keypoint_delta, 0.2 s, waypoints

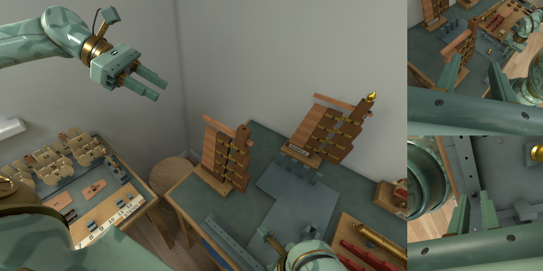R 169 568 58, -10 99 8, 68 1 74, 16. L -106 208 355, 85 49 -19, -22 0 -98, 41. Base. Camera 608, 0 71 70, 100 0 0

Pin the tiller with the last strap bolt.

R500500500511501511489501487 L500500500 B500500500
